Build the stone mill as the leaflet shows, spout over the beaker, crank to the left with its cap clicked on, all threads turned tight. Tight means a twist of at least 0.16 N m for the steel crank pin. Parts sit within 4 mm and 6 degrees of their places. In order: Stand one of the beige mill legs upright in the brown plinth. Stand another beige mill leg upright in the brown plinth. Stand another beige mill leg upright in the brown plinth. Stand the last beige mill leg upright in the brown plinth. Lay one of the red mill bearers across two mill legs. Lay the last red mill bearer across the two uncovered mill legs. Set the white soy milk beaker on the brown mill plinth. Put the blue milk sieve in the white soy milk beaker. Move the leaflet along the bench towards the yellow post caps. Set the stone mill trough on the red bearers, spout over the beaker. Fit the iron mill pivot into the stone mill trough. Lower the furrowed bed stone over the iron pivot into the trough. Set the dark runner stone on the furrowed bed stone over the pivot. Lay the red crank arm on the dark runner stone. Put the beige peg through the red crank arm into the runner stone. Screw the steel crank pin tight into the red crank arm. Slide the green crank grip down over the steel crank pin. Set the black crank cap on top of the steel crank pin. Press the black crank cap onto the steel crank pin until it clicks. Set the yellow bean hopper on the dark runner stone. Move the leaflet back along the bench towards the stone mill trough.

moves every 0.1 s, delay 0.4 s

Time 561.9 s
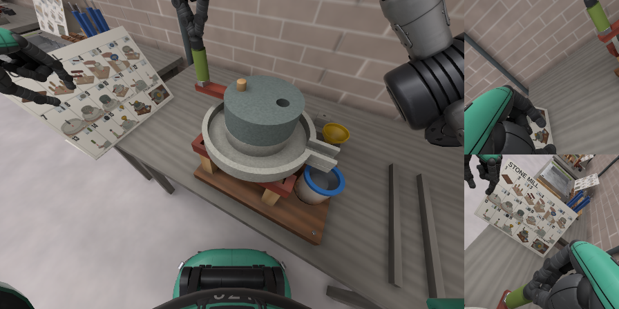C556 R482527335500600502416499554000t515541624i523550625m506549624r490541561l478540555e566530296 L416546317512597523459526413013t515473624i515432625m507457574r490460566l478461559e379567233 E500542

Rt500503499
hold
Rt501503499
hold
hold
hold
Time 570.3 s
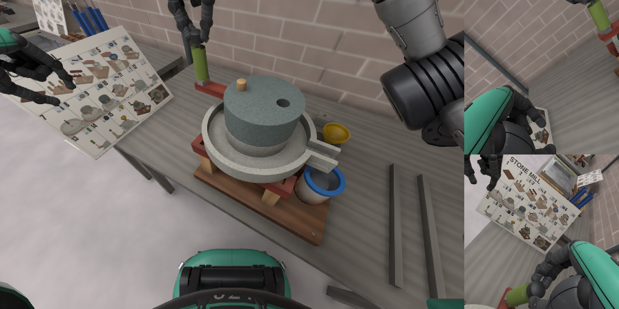C556 R482529335502600500416502554015t514531624i524561626m506561625r490543556l478542551e565530296 L416546317511597523459526413013t515473624i515432625m507457574r490460566l478461559e379567232 E500542

R499488500
R499486500
R499491500
hold
hold
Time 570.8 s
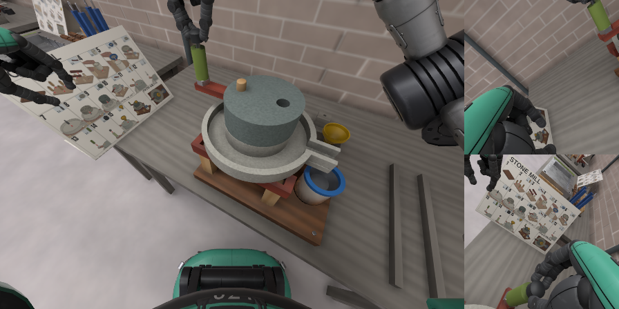C556 R482528335502600500416502554015t515531624i524562626m506560624r489543556l478542551e565530296 L416546317511597523459526413013t515473624i515432625m507457574r490460566l478461559e379567232 E500542

hold
R500501500
R500503500499500501500
R500506500498500502500
R500506500
R500506499499500501500
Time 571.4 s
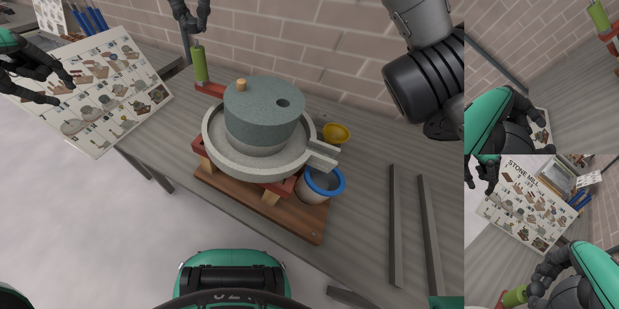C556 R482525335502600500416502554015t515531624i524562626m506560624r489543556l478542551e563527296 L416546317511597523459526413013t515473624i515432625m507457574r490460566l478461559e379567232 E500542

R499505499499500501500
R499506499t503527489i497483493m500489495
R500506500
R500506500
R500505500
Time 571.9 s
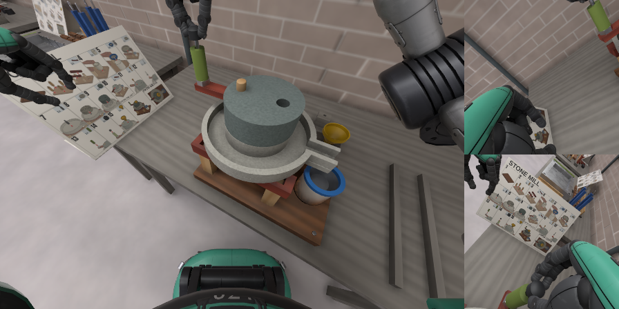C556 R482528335500600498416501554015t515531624i524562626m506560624r489543556l478542551e564530296 L416546317511597523459526413013t515473624i515432625m507457574r490460566l478461559e379567232 E500542

R500503499
R500499499
hold
hold
R500500500
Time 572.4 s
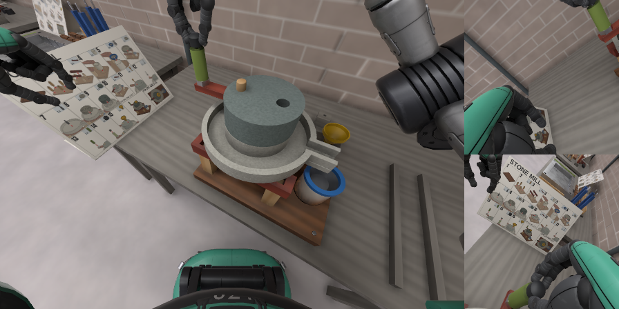C556 R482531335499600497416501554015t515531624i524561626m506560624r489543556l478542551e565532296 L416546317511597523459526413013t515473624i515432625m507457574r490460566l478461559e379567232 E500542

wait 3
R500502499
R501505499
R501507499
R501508499
R501509499
R501509500499500499500
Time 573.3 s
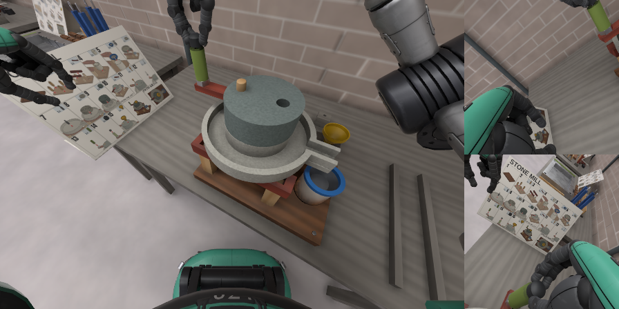C556 R482531335499600497416501554015t514531624i524561626m506560624r489543556l478542551e565532296 L416546317511597523459526413013t515473624i515432625m507457574r490460566l478461559e379567232 E500542

R501509500
R501509500
R501510499t506526490i497483494
hold
R500510500t504526490i497484495
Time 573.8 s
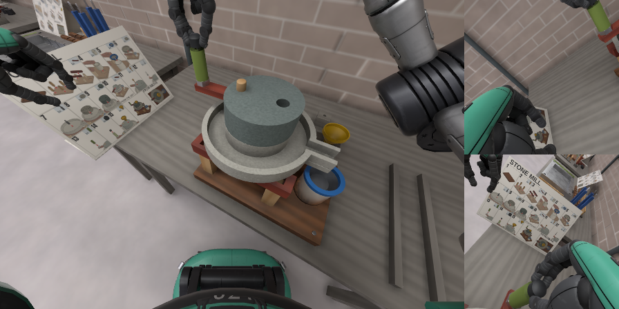C556 R482532335499600498416500554014t514532624i524561625m506561624r489543556l478542551e566533296 L416546317511597523459526413013t515473624i515432625m507457574r490460566l478461559e379567233 E500542

hold
hold
R501510500
hold
hold
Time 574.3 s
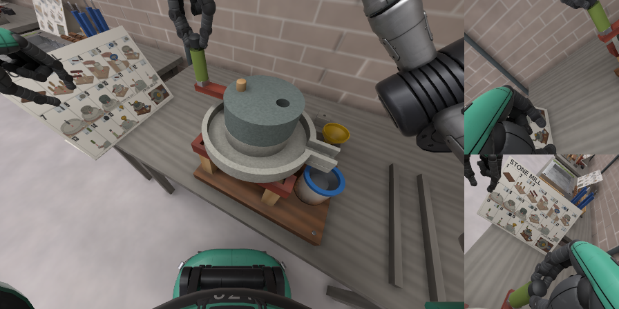C556 R482532335498600498416500554014t514532623i524562626m506561624r489543556l478542551e566533296 L416546317511597523459526413013t515473624i515432625m507457574r490460566l478461559e379567233 E500542

R500504501500500499500t503516495i498490497m500493497
R500507500499500499500t501503500i500498500m500499500
R500507500t500499500i500501500m500501500
R501505500t500499500i500502500m500501500
R501501500500500500500t501499500i500502500m500502500
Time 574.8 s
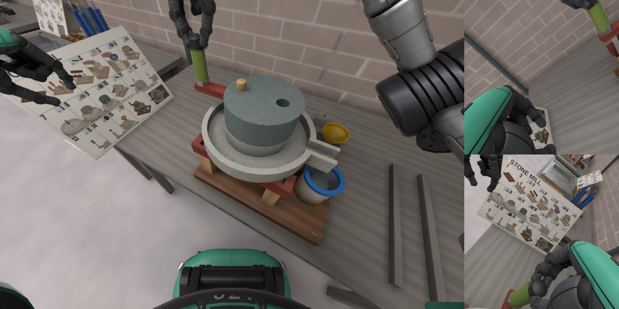C556 R482532335498600498416500554014t513533623i524561626m506561624r489543556l478542551e566533296 L416546317511597523459526413013t515473624i515432625m507457574r490460566l478461559e379567233 E500542

R501498499t501498500i500503500m500503501
R500492499t501493500i500508500m500509501r500499502l500499502
R500485500t502491500i499509499m500512500r500499504l500499503
R500482500501500500500t502493500i499506499m500508500r501497505l501498506
R500483500m500502500r500499506l501499504
